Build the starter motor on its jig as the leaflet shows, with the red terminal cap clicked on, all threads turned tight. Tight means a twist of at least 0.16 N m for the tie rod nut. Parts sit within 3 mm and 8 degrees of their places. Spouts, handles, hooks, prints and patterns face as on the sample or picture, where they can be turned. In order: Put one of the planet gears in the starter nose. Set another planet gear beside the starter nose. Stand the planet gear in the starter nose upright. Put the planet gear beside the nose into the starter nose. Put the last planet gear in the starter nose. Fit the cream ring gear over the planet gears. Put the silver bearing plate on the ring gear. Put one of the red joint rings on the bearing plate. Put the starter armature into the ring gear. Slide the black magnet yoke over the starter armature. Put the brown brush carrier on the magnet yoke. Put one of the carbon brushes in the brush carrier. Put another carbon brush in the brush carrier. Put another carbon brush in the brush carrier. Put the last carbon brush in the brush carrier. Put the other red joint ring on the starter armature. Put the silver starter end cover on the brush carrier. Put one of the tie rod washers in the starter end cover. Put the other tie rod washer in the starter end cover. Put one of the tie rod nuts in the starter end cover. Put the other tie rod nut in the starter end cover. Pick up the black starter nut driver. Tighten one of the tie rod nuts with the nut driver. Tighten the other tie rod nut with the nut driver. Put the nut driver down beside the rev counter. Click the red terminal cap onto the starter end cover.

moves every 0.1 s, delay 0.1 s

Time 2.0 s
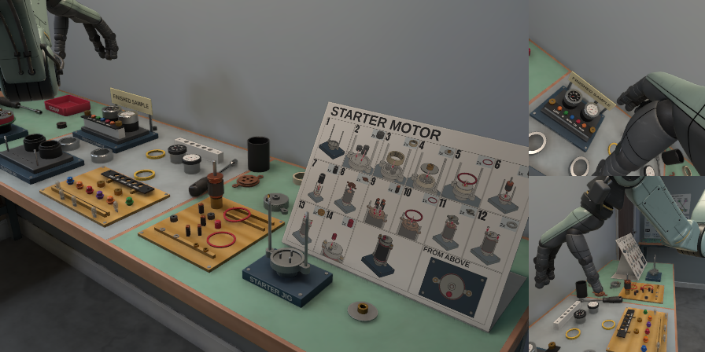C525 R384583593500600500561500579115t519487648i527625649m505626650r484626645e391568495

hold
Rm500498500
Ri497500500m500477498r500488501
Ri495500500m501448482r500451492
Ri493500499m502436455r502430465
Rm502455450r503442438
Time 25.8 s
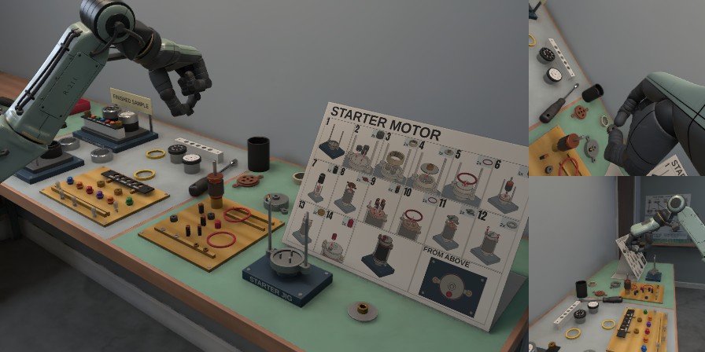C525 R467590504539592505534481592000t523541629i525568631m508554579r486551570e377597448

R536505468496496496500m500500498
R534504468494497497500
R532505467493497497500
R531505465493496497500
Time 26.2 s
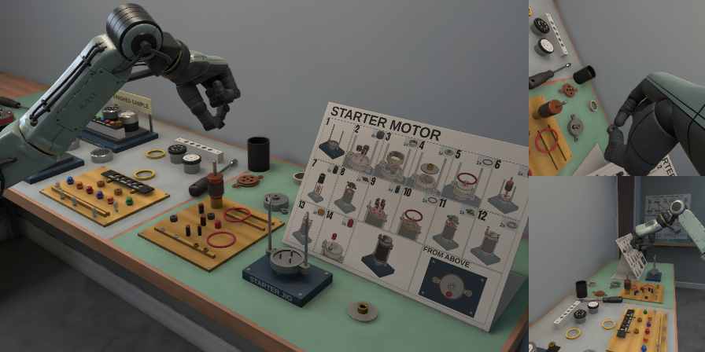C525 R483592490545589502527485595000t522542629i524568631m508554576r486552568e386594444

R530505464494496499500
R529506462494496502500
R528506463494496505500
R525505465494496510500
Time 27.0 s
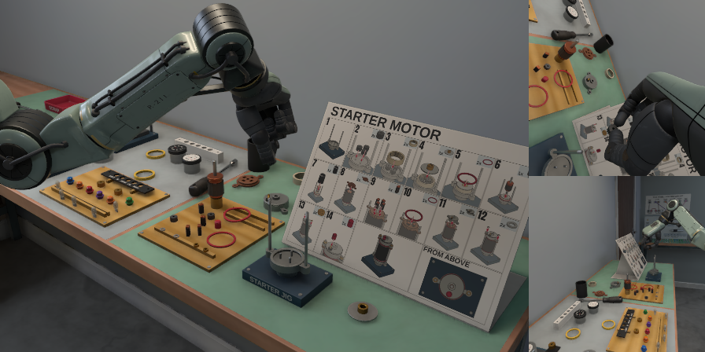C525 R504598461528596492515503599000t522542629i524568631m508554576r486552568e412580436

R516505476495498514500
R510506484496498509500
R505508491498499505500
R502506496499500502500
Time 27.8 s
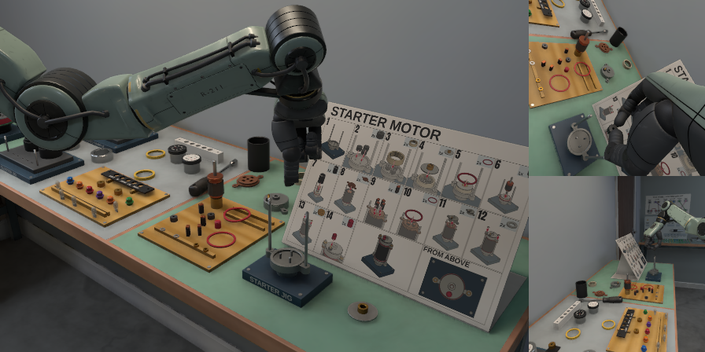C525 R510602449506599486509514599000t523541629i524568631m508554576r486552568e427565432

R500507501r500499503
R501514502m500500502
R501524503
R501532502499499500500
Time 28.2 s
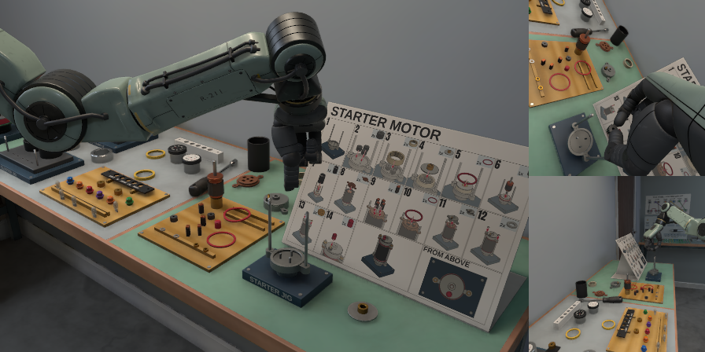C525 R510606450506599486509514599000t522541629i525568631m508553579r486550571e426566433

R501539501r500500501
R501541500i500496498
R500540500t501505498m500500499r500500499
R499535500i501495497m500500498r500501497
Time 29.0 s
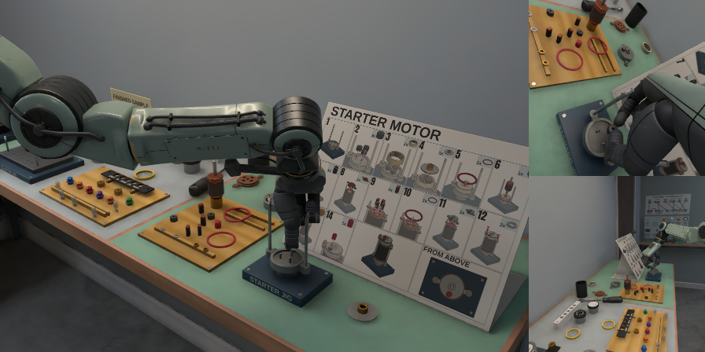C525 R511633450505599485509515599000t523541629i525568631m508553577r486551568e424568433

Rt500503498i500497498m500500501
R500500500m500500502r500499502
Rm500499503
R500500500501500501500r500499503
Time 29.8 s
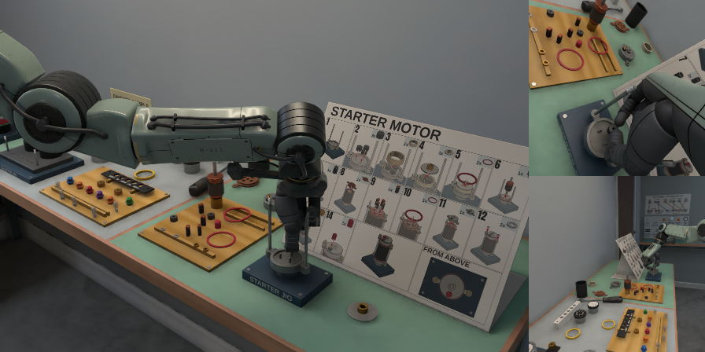C525 R511635450503599486508514599000t522541629i525568630m508553579r486550571e427565433

R500507500
hold
Rt501504499m500500501
Rt501503499
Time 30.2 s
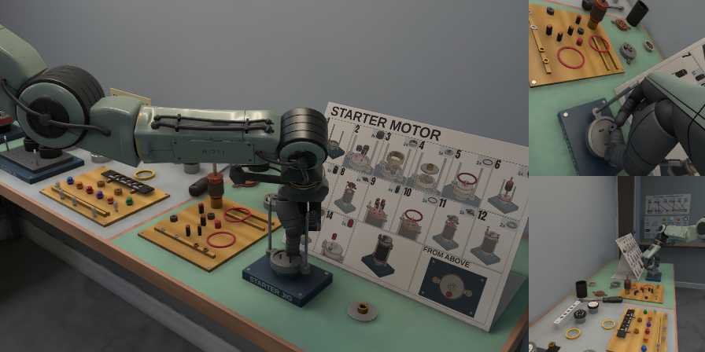C525 R511636450502599486508514599000t522541629i525567630m508553579r486550571e427564433

R500501500
Rt500503499
Ri500498500r500500499
Rt500501500i500499500
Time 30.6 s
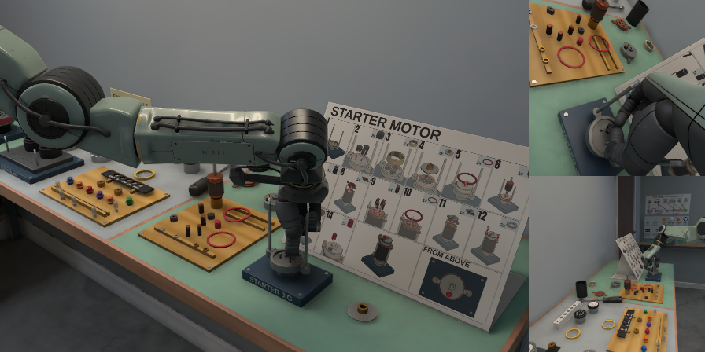C525 R511636450502599486508514599000t523543628i525566629m508553580r486550571e427564433

Rt500499500i500501500r500500501
Rr500500501
Rt500498500i500502500
Rt500498500
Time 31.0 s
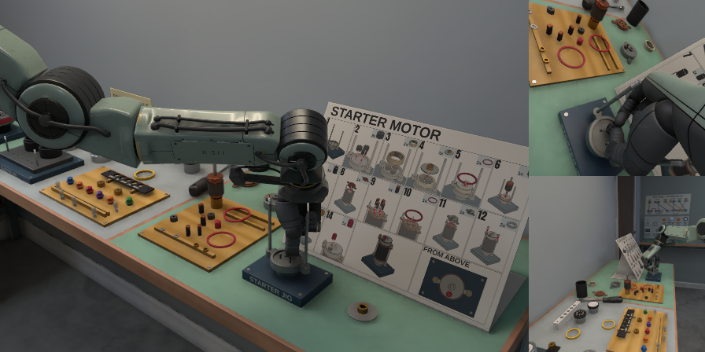C525 R511637450502599486508514599000t523542628i525567629m508553580r486550572e427564433

Rt500497500i499502500
Rt500497500i499505500m500500502r500499502
Rt500498501i499505501m500498504r500499505
Rm500498505r500499506
Ri500502501m500499504r500499505
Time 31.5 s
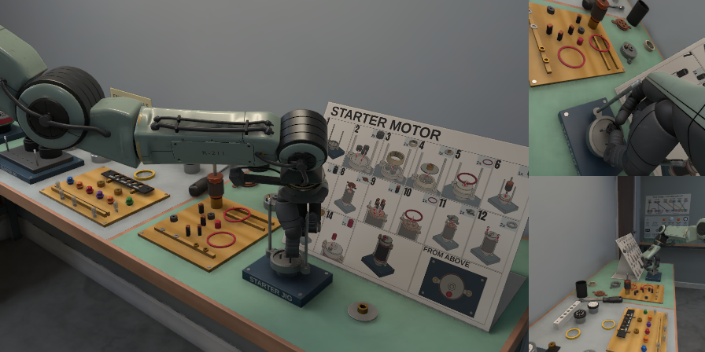C525 R511637450502599486508514599004t523539628i524572630m508552583r487549575e427564433

Rm500500503
Ri500501500m500500503
Rm500501503r500500501
hold
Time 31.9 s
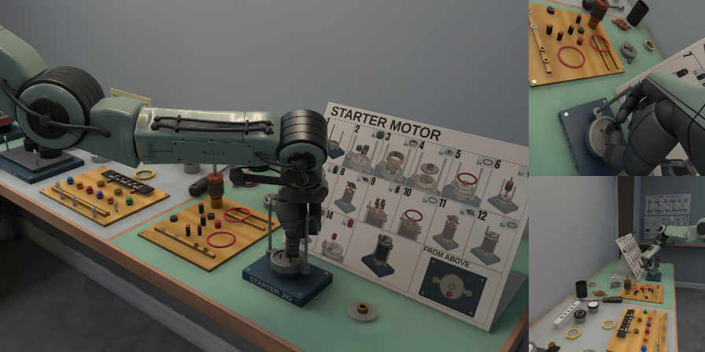C525 R511637450502599486508514599004t523539629i524573631m508551588r487548579e427564433

hold
R500493500
R500484500
R499472500
R499463500
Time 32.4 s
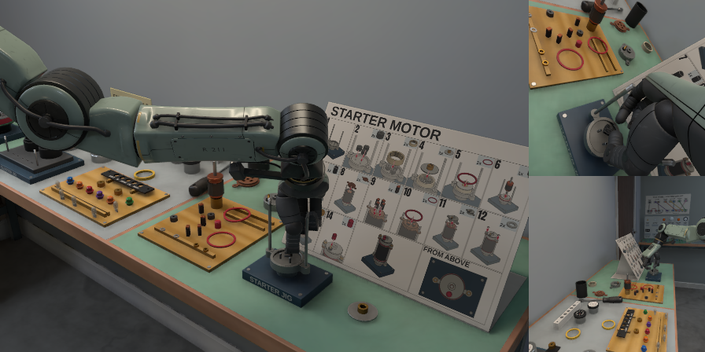C525 R511633450502599486508514599005t523539629i524574630m508552589r487548580e427565433

R497456503
R493454507
R482466517500498500500
R472480527500497500500
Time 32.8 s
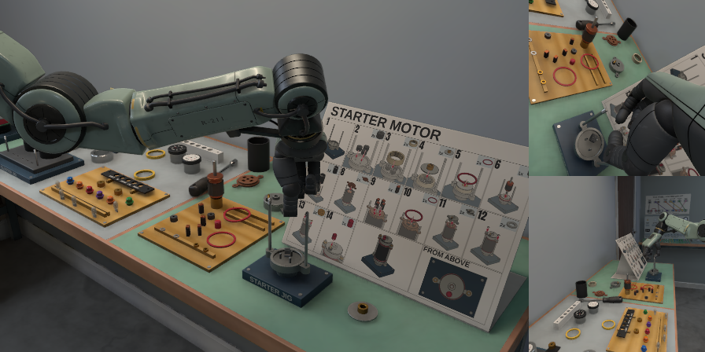C525 R509615452503599486508514599005t523539629i524574630m508552589r487548580e425567434

R465493533500497500500
R462500534501497500500
R461506534501497500500
R461510534501496500500
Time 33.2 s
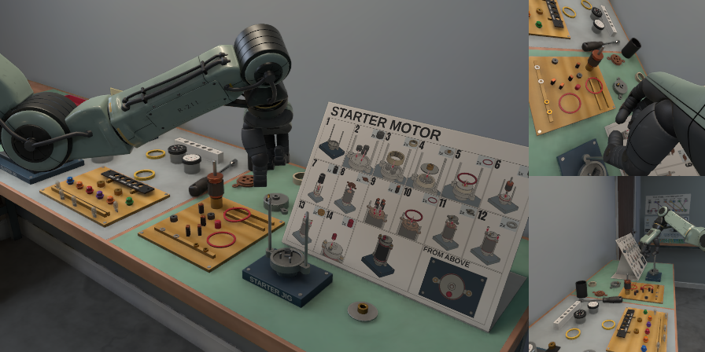C525 R493610466505599487504513599005t523539629i524574630m508552589r487548580e412580441

R461513533500496500500
R462516531500497500500
R463519530501497500500
R463522529501497499500
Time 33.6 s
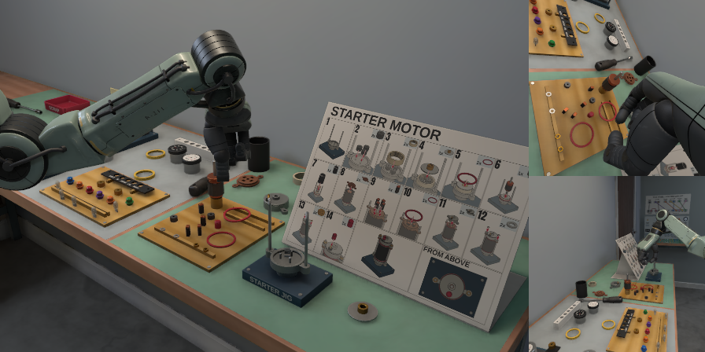C525 R476616481507599487499513599005t523539629i524574630m508552589r487548580e398589446

R464524527501497499500
R465526525501497500500
R467527524501497500500
R469526522501497499500
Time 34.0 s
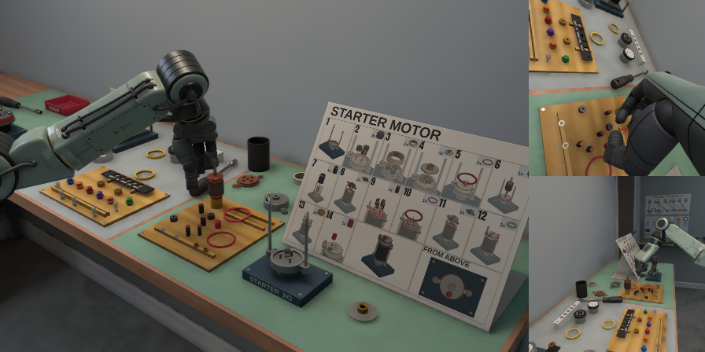C525 R462625491509599488495512599005t523539629i524574630m508552589r487548580e386594448

R476521516
R485514511501499500500
R493507505
R498502501
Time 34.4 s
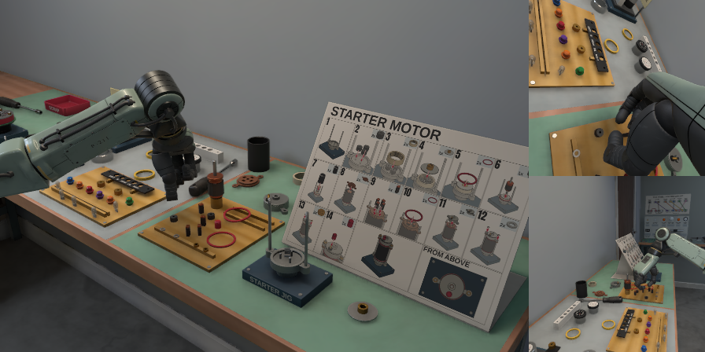C525 R451635499510599489492512599005t523539629i524574630m508552589r487548580e375598447

hold
hold
R500508499t500498500i500501500
R500517499i500502500
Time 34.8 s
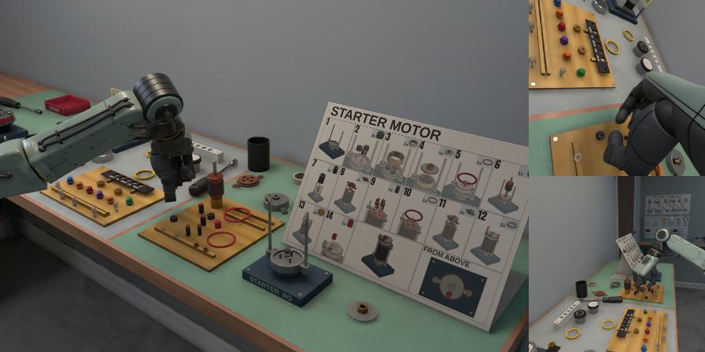C525 R451635499510599489492511599005t523539629i524574630m508552589r487548580e375598447

R500521499
R500521500
R500517500
R500512500
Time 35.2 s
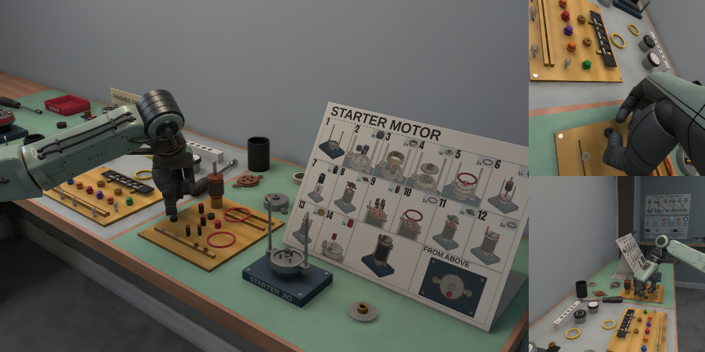C525 R451645499509599489492512599008t522537629i524576630m508552589r487548580e374598447

R500506500
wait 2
Rt500502500i500498500
Rt500506500i500495500
Rt500505500
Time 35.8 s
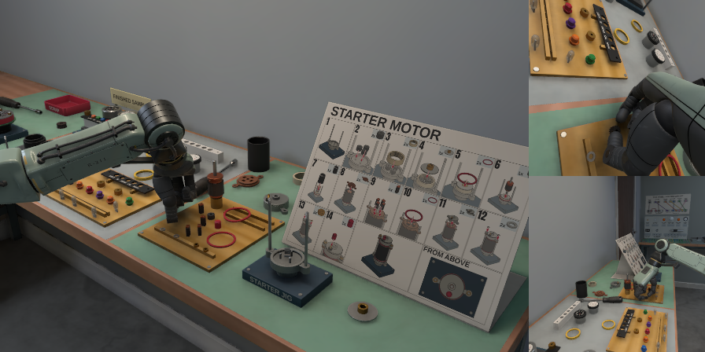C525 R451647499510599489492511599006t523538629i524575631m508552589r487548580e373598447

Ri501495500
Rt500502500i501495500
Rt500502500i501495500
Rt500500499i500499499
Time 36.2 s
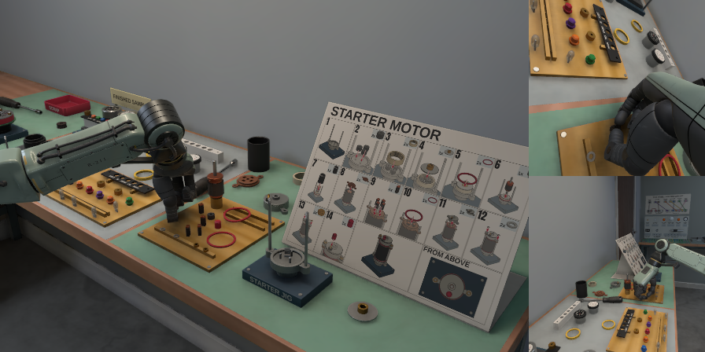C525 R451647499510599489492511599000t523542629i525570631m508552589r487548580e373598447

Rt500502497i500498497m500500498r500500498
Rt501505496i501496496m500500496r500500496
Ri501496498
Ri501495498m500500496r500500496
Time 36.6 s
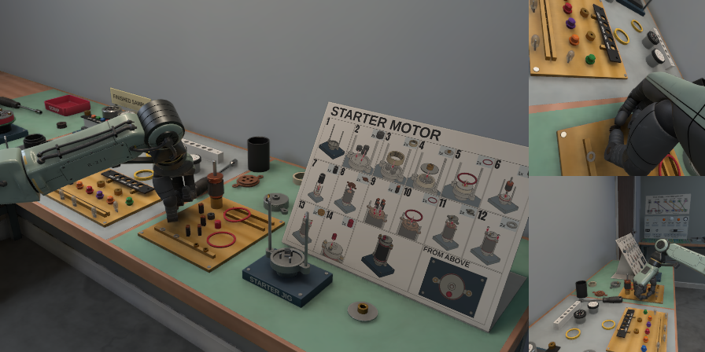C525 R451647499510599489492511599000t522541628i525569630m508552587r487548578e373598447

Rt500506498m500500496r500500497
Rm500500496r500500497
Rm500500496r500501497
hold
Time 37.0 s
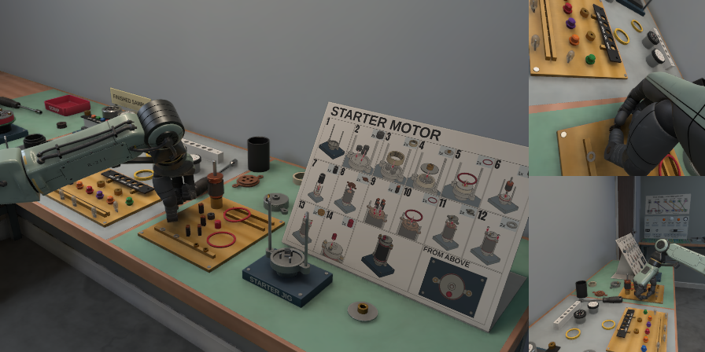C525 R451647499510599489492511599000t523542628i525569630m508552582r487549573e373598447

Ri501494498m500500496r500501497
hold
Rm500501498r500501497
R500500500499499500500
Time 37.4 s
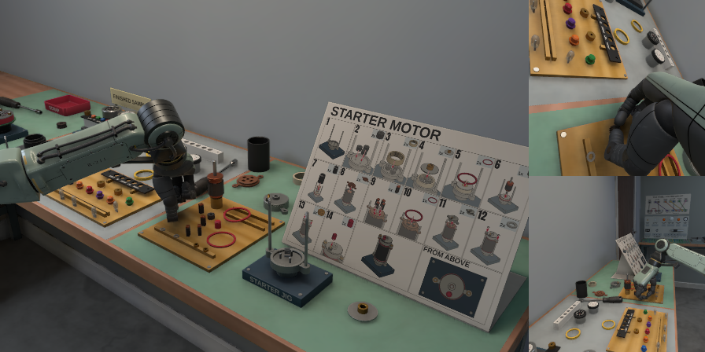C525 R451647499510599489492511599000t522542629i525569631m508552577r487550570e373598447

Rm500502499r500502498
R500501500500500500500
hold
R500499499
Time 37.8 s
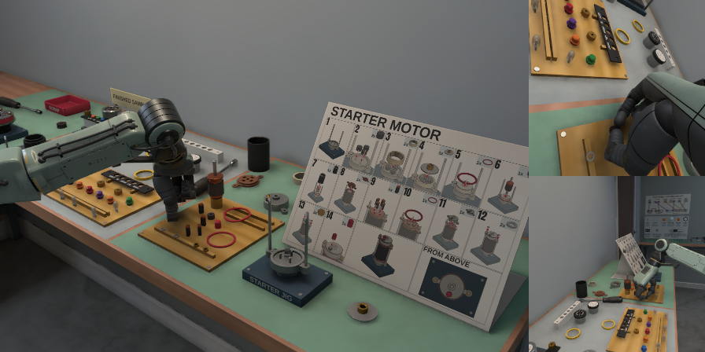C525 R451647499510599489491512599001t522542629i525569631m508554576r486552567e373598447

R501492499
R503484499
R510473495500500499500
R517466491501500499500
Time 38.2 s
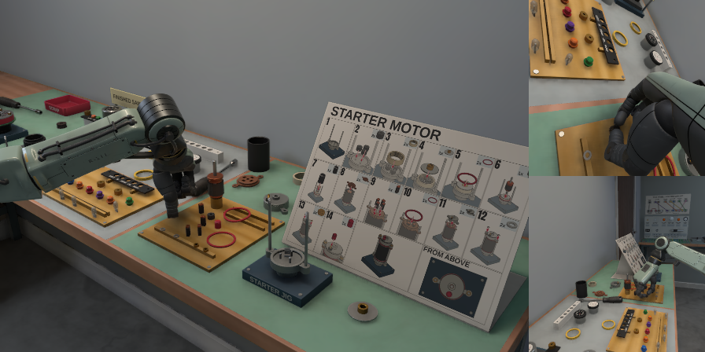C525 R452642498510599489491512599001t522542629i525569631m508554576r486552567e376598447

R522463487501499498500
R526464485501499498500
R529465483
R530467481500500499500
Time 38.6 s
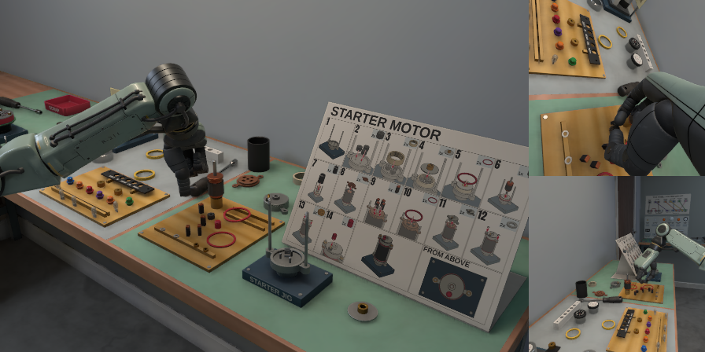C525 R463626492513599491491510599001t522542629i525569631m508554576r486552567e387594447

R531469480500499498500
R531471478
R532473475499499500500
R533477472
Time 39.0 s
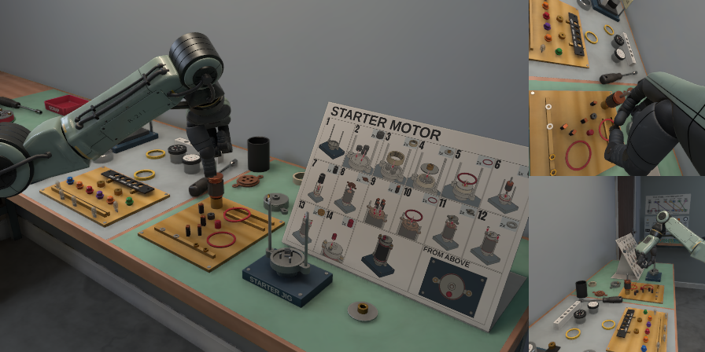C525 R476612483515598491490510599001t522542629i525569631m508554576r487552567e401587445

R533481470
R533485468
R532489466499499500500
R531493465
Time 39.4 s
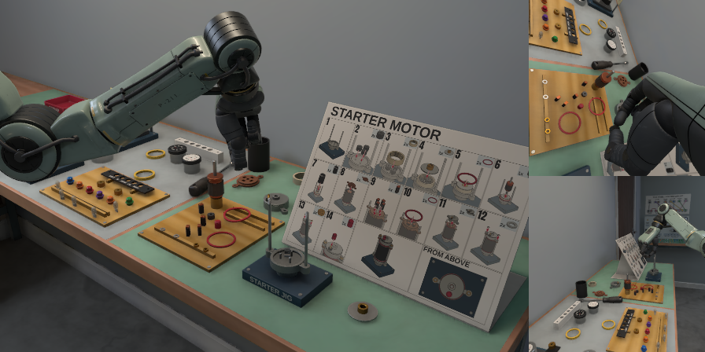C525 R489605471515599491489511599001t522542629i525569631m508554576r486552567e411580442

R530499463499499501500
R529504462499499502500
R527513464499499502500
R523523469499500501500
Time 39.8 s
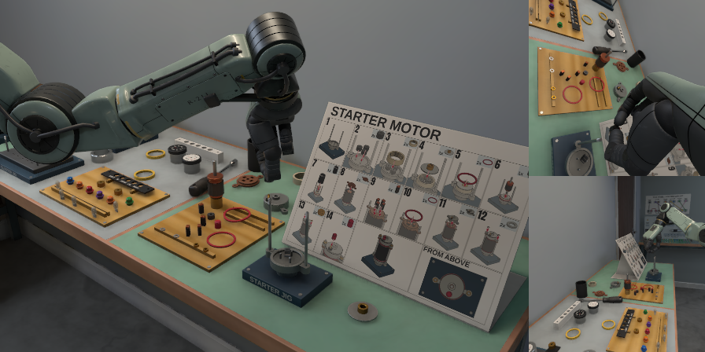C525 R504605453512599490487511598001t522542629i525569631m508554576r486552567e425567433

R514535479499500501500
R507543490
R502545497
R500541500
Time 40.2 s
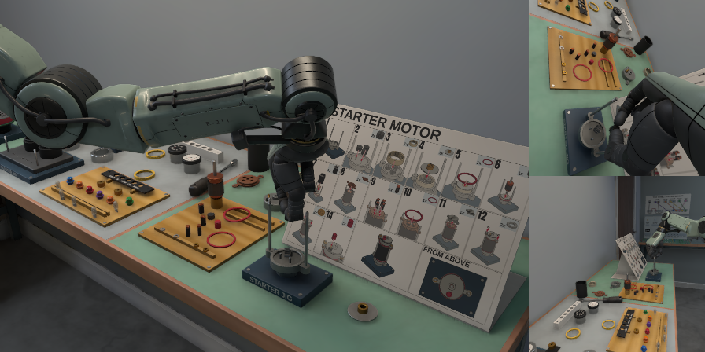C525 R510621445509599490486511598001t522542629i525569631m508554576r487552567e428563430

R499532501
R500521501
R500510501
Rt502505498i501494497
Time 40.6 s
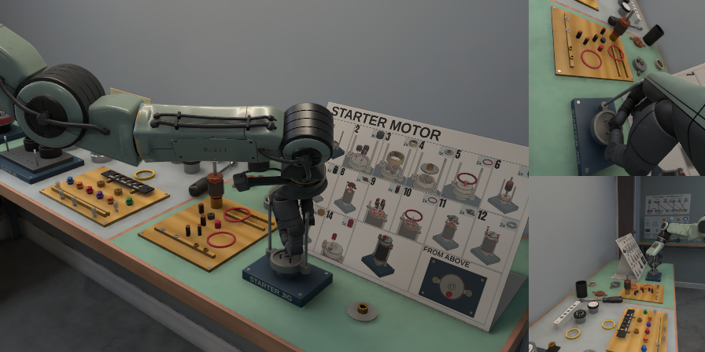C525 R510633445510599490486512598001t522542629i525569631m508554576r486552567e429562430

hold
hold
R498505499
R498508498
